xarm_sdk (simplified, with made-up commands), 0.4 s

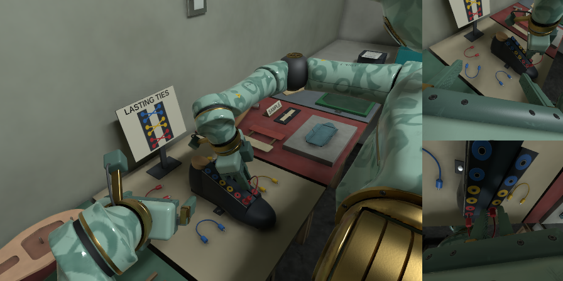R 402 -6 89, -21 -30 -93, 48 -86 17, 19. L 437 225 186, 44 -72 -53, -85 -52 0, 110. Base. Camera 127 432 549, 55 -63 -55, -77 -64 -3
right.set_servo_cartesian([401.8, -5.7, 88.8, 169.6, 18.8, 25.8])
right.set_gripper_position(149)
left.set_servo_cartesian([436.5, 224.8, 186.4, -179.9, -57.9, -58.6])
left.set_gripper_position(850)
base.move(0.0, 0.0, 0.0)

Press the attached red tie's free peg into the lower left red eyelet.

right.set_servo_cartesian([408.5, 5.9, 102.5, 169.3, 17.7, 25.7])
right.set_gripper_position(180)
left.set_servo_cartesian([436.5, 224.8, 186.2, -179.9, -57.9, -58.6])
base.move(0.1, 0.1, 0.0)
